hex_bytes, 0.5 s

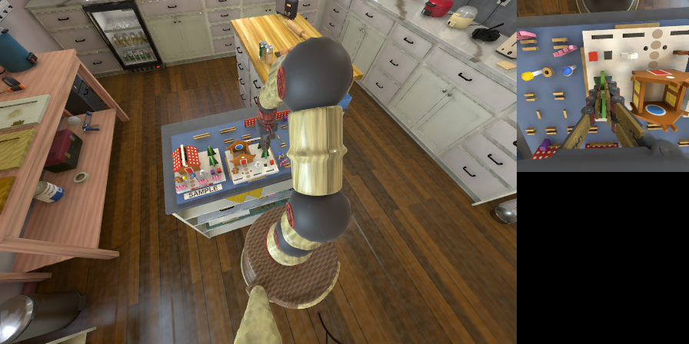R 39 718 566, 0 100 0, -95 0 -30, 6. Base. Camera 836, 0 87 50, 100 0 0

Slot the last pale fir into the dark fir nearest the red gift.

8027FA7F4800800800D9F800800800
